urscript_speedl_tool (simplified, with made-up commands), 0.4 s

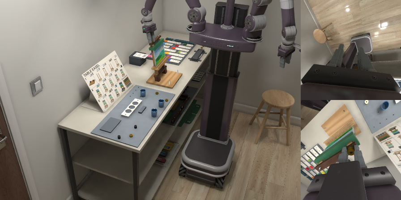R 9 966 2227, 15 99 -7, -74 7 -67, 21. L 802 888 1717, 19 96 19, -77 27 -58, 40. Base. Camera 2112, 0 56 83, 100 0 0

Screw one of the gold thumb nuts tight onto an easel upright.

right: speedl(in_tool([0.001, 0.000, 0.000, -0.01, 0.01, 1.50]), a=5)
right: rq_move(221)
left: speedl(in_tool([0.000, 0.000, 0.000, 0.00, 0.00, 0.00]), a=5)
left: rq_move(146)
set_base([0.000, 0.000, 0.000])
